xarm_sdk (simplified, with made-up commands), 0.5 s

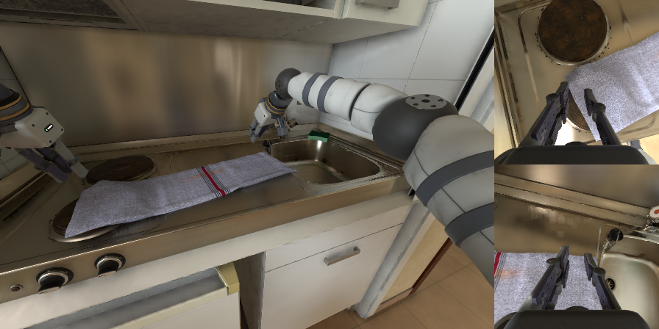R 703 -267 1008, 67 8 -74, 21 -97 8, 26. L 599 235 1003, 38 -7 -92, -26 -97 -3, 26. Camera 133 -30 1197, 84 -29 -45, -33 -94 0
right.set_servo_cartesian([703.4, -266.9, 1008.1, 173.5, -42.1, 16.4])
right.set_gripper_position(186)
left.set_servo_cartesian([599.1, 235.0, 1003.4, -178.0, -22.5, -15.7])
left.set_gripper_position(188)

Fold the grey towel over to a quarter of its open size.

right.set_servo_cartesian([672.8, -208.4, 1007.3, 175.9, -41.8, 16.0])
right.set_gripper_position(314)
left.set_servo_cartesian([605.5, 247.9, 1006.9, -178.2, -24.4, -11.4])
